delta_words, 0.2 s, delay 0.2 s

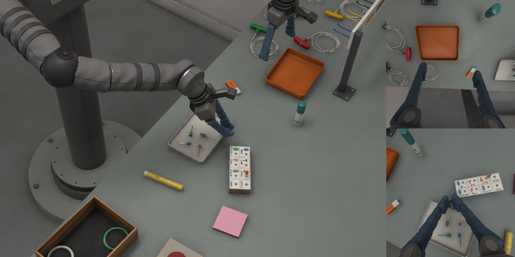R 131 1504 1146, 50 87 -5, -7 -2 -100, 8. L 288 1420 1419, 0 100 0, -66 0 -75, 124. Camera 1581, 2 79 61, 100 -2 0

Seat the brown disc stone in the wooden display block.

R right 28 up 20 near 47 tipnear 1 ccw 2 tipright 37 close 3 L right 0 tipaway 0
